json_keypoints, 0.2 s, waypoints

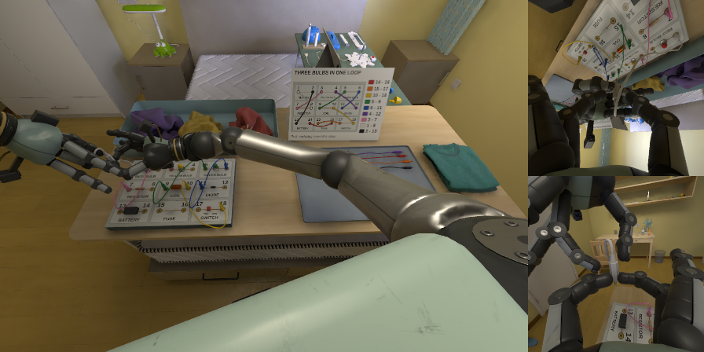R 559 236 287, 7 100 1, 100 -7 -1, 5, tips 0 -13 129, 23 82 143, 0 9 130, -23 92 138. L 551 245 315, 22 -46 -86, 90 44 0, 27, tips 0 23 145, 23 -102 130, 0 -22 147, -23 -102 129. Base. Head -19 54. Camera 124 -21 684, 55 -19 -81, -32 -95 0
{"right": {"points": [550.8, 115.8, 286.0, 547.0, 236.4, 287.0, 571.9, 234.6, 286.7], "thumb": [0.0, -13.2, 128.7], "index": [23.0, 82.0, 143.4], "middle": [0.0, 9.4, 130.1], "ring": [-23.0, 91.7, 138.1]}, "left": {"points": [524.7, 299.8, 418.4, 572.7, 255.5, 315.0, 530.1, 234.5, 315.1], "thumb": [0.0, 23.2, 144.7], "index": [23.0, -101.5, 130.2], "middle": [0.0, -21.9, 146.8], "ring": [-23.0, -102.1, 129.3]}, "base": [0.0, 0.0, 0.000], "head": [-0.323, 0.944]}

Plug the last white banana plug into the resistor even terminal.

{"right": {"points": [551.0, 115.7, 285.8, 549.6, 236.1, 286.8, 569.6, 234.6, 286.6], "thumb": [0.0, -10.5, 127.2], "index": [23.0, 81.7, 143.5], "middle": [0.0, 3.7, 126.3], "ring": [-23.0, 90.9, 139.1]}, "left": {"points": [527.1, 294.9, 415.8, 570.4, 248.2, 312.4, 537.0, 231.8, 312.5], "thumb": [0.0, 18.2, 144.7], "index": [23.0, -102.9, 129.3], "middle": [0.0, -15.9, 146.8], "ring": [-23.0, -102.2, 129.2]}, "base": [0.1, 0.0, 0.000], "head": [-0.321, 0.944]}
